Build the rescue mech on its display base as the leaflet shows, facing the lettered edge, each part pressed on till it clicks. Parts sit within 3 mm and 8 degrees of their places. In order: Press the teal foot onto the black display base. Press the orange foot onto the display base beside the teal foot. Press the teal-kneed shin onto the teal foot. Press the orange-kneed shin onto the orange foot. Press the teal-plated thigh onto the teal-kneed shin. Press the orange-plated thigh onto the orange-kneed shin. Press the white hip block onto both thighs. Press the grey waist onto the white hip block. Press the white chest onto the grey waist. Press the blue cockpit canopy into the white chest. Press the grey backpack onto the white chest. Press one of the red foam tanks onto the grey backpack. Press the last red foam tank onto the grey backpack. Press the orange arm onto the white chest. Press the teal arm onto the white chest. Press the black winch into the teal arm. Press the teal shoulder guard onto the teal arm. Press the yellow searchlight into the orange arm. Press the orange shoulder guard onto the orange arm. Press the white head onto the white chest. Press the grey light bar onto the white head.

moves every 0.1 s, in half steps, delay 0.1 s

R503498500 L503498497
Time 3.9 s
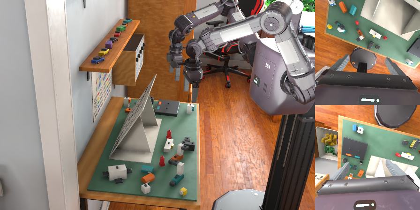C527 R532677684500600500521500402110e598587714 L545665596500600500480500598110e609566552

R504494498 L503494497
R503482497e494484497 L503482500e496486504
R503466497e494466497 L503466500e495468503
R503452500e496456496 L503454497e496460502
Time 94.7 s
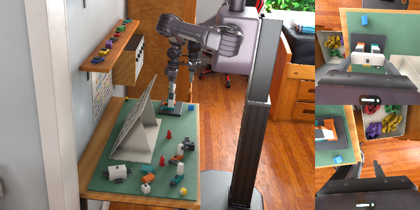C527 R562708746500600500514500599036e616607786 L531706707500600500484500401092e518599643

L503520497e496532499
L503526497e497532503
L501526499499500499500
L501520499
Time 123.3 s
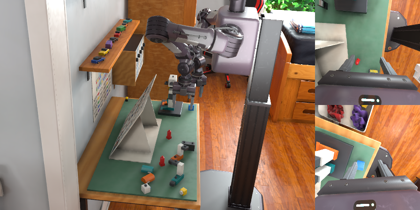C527 R566723716500600500596500529062e582619783 L543706642500600501599500483076e507592596

R486516458500538500500 L519556383e551588336
R490510472500524500500 L518550387e577562340
R495506488500514500500 L519542396e593532358
R498502496 L517534413500502500500e599516384
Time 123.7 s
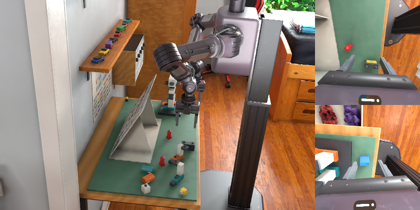C527 R564726708500600500600500504062e571626777 L547718617500600501598500483076e517609562

L513530431e598514406
L506524454e573514442
L503518473e540508474
L501510490e515506492
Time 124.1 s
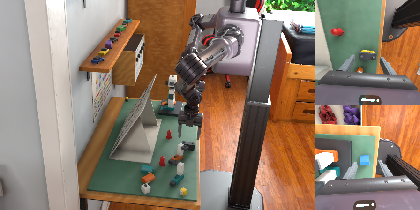C527 R564727708500600500600500502062e570626776 L549724604500600501598500482076e537612541

L501502499499500501500e503504500
Le497502503
hold
L501498501500500500500
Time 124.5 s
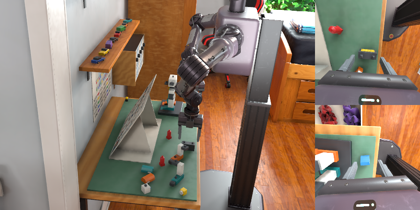C527 R563726708500600500600500502062e570626776 L549725603500600500598500482076e539613540

hold
R501500501
R500500503
hold
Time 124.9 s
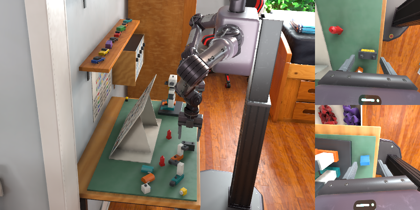C527 R563727708500600500600500502062e570626776 L549725603500600500598500482076e539613540

R501500501
hold
hold
R503508500500502500500
R503520500
